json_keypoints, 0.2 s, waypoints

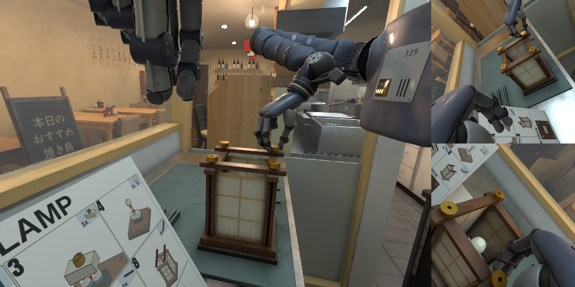R 358 -44 239, 1 0 -100, 98 20 1, 18, tips 12 29 124, 24 62 125, 6 62 125, -10 42 56, -22 42 51. L 521 370 384, 0 0 -100, 0 100 0, 20, tips 15 -29 124, 24 -65 125, 6 -64 125, -10 -40 66, -21 -39 60. Base. Camera 482 520 380, 4 -97 -24, -100 -5 2
{"right": {"points": [357.1, -43.7, 359.0, 339.0, -47.6, 238.9, 376.7, -40.0, 239.1], "thumb": [11.6, 28.7, 124.4], "index": [24.3, 61.8, 125.4], "middle": [6.3, 62.5, 125.4], "ring": [-9.7, 42.2, 55.9], "little": [-21.9, 41.8, 50.9]}, "left": {"points": [520.9, 369.8, 504.0, 520.9, 389.8, 384.0, 520.8, 349.5, 384.0], "thumb": [14.8, -29.2, 124.1], "index": [23.6, -64.6, 125.2], "middle": [6.5, -64.2, 125.1], "ring": [-9.8, -40.3, 66.1], "little": [-21.4, -39.1, 59.6]}, "base": [0.0, 0.0, 0.000]}

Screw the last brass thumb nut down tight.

{"right": {"points": [358.1, -43.9, 358.9, 337.2, -47.6, 238.9, 378.6, -39.6, 238.8], "thumb": [11.6, 26.7, 124.4], "index": [24.3, 64.8, 125.4], "middle": [6.3, 65.5, 125.5], "ring": [-9.8, 41.1, 55.8], "little": [-21.5, 41.3, 51.4]}, "left": {"points": [521.0, 369.7, 503.8, 521.0, 389.8, 383.8, 520.9, 349.3, 383.9], "thumb": [14.7, -29.1, 124.5], "index": [23.3, -64.5, 125.7], "middle": [6.5, -64.1, 125.1], "ring": [-9.9, -40.2, 65.3], "little": [-20.8, -39.2, 59.1]}, "base": [0.0, 0.1, 0.000]}
